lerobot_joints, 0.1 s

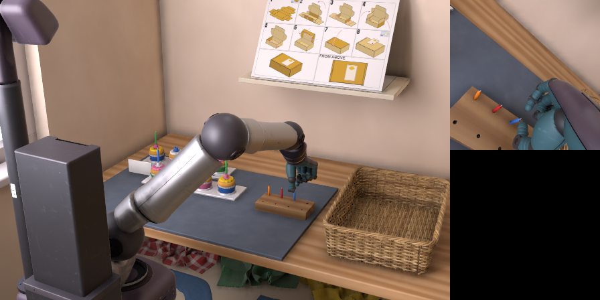R joints 67 45 61 87 -36 35 -7, 603 -211 69, 0 0 -100, 100 6 0, 9, tips 18 30 107, 18 64 107, 7 43 74, -10 40 66, -21 39 60. Torso joints 522. Camera -892 -821 830, 81 46 -37, 49 -87 -2
{"j1.pos": 67.3, "j2.pos": 45.1, "j3.pos": 61.0, "j4.pos": 87.2, "j5.pos": -36.2, "j6.pos": 34.9, "j7.pos": -6.9, "grip.pos": 10, "thumb_x.pos": 17.8, "thumb_y.pos": 29.7, "thumb_z.pos": 106.6, "index_x.pos": 18.0, "index_y.pos": 64.4, "index_z.pos": 107.4, "middle_x.pos": 6.5, "middle_y.pos": 43.2, "middle_z.pos": 73.9, "ring_x.pos": -9.8, "ring_y.pos": 39.8, "ring_z.pos": 65.7, "little_x.pos": -21.3, "little_y.pos": 39.4, "little_z.pos": 59.9, "t1.pos": 521.6}

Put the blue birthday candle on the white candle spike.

{"j1.pos": 66.9, "j2.pos": 45.6, "j3.pos": 59.8, "j4.pos": 88.3, "j5.pos": -36.8, "j6.pos": 33.1, "j7.pos": -6.5, "grip.pos": 10, "thumb_x.pos": 18.0, "thumb_y.pos": 29.6, "thumb_z.pos": 106.5, "index_x.pos": 18.0, "index_y.pos": 63.7, "index_z.pos": 107.3, "middle_x.pos": 6.5, "middle_y.pos": 43.5, "middle_z.pos": 73.6, "ring_x.pos": -9.8, "ring_y.pos": 39.7, "ring_z.pos": 65.6, "little_x.pos": -21.2, "little_y.pos": 39.5, "little_z.pos": 59.9, "t1.pos": 521.5}
